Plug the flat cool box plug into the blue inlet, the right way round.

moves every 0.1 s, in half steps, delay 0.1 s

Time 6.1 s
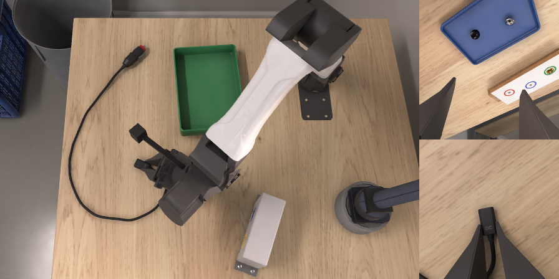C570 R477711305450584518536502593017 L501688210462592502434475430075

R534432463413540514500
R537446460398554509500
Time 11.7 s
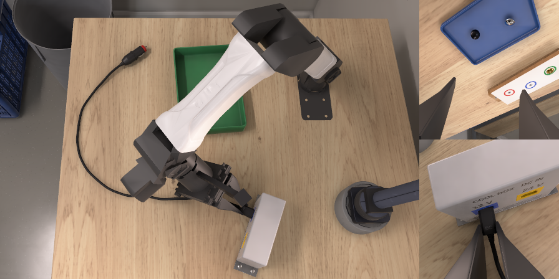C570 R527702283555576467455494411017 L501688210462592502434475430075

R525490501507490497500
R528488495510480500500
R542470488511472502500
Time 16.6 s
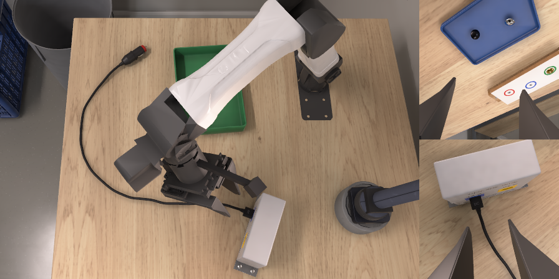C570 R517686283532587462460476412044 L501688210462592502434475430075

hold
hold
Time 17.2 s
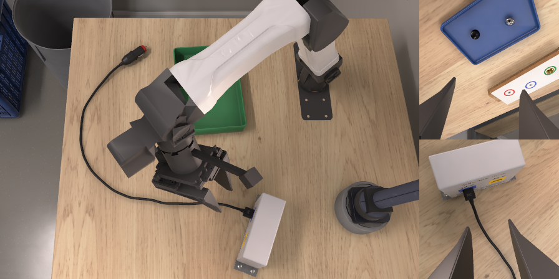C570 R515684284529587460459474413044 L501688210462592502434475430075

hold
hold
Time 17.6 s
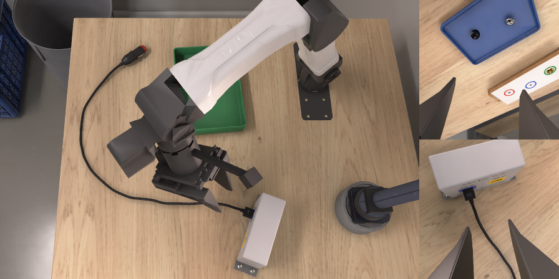C570 R515684284529587460459474413044 L501688210462592502434475430075

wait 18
R494476499
done
